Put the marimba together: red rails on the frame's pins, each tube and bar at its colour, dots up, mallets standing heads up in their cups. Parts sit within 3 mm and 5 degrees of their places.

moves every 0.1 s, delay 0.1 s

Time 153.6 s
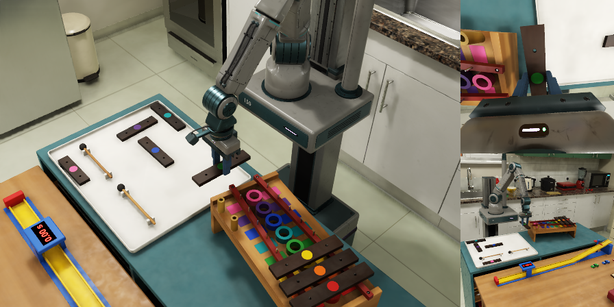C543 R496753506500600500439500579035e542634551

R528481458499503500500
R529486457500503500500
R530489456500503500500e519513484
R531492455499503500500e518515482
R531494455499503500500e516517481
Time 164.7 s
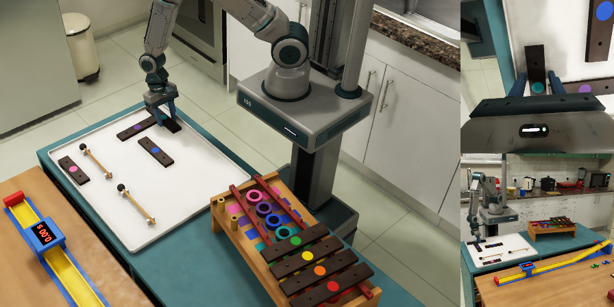C543 R443791604513598484423500436046e472654611

R500500500500500501460
R500501500500500501460
R500500500500500500460
R500500500500500500490
R500500500500500500490
R500500500500500500490
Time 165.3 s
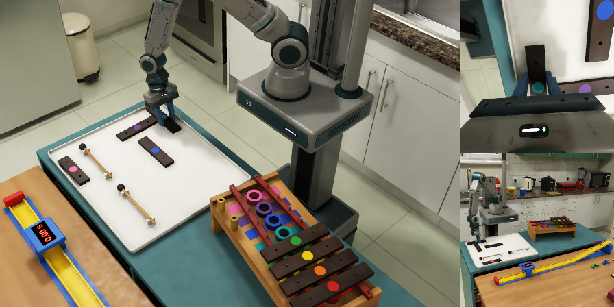C543 R443791604512598484423499436035e472654611

hold
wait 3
R501491500
R502481498e511486491
R507471488500504500500e519478484
R512467476501508500500e526473481
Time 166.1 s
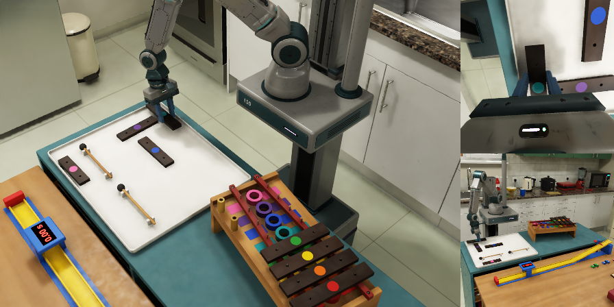C543 R444784602512598484421499438035e477648608

R518468467501511500500e529473479
R521472462500512499500e530475478
R523476459500513499500e529478478
R524478457500514500500e530480478
R524480456500515500500
